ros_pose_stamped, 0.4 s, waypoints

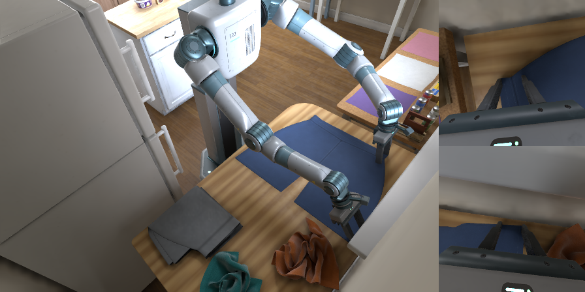R 893 -213 799, 57 0 -82, 0 -100 0, 55. L 779 189 797, 20 0 -98, 0 -100 0, 55. Base. Camera 920 -783 1882, -53 37 -76, 69 72 -12
right_pose: {position: {x: 0.8931, y: -0.2130, z: 0.7991}, orientation: {x: 0.954, y: -0.001, z: 0.298, w: 0.002}}
right_gripper: {position: 0.0551}
left_pose: {position: {x: 0.7790, y: 0.1891, z: 0.7968}, orientation: {x: -0.995, y: 0.000, z: -0.103, w: 0.000}}
left_gripper: {position: 0.0552}
base: {forward: 0.0000, left: 0.0000, turn_left: 0.000}

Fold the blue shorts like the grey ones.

right_pose: {position: {x: 0.8930, y: -0.2119, z: 0.7956}, orientation: {x: 0.955, y: 0.004, z: 0.298, w: 0.001}}
right_gripper: {position: 0.0491}
left_pose: {position: {x: 0.7785, y: 0.1882, z: 0.7934}, orientation: {x: -0.995, y: 0.000, z: -0.100, w: -0.003}}
left_gripper: {position: 0.0491}
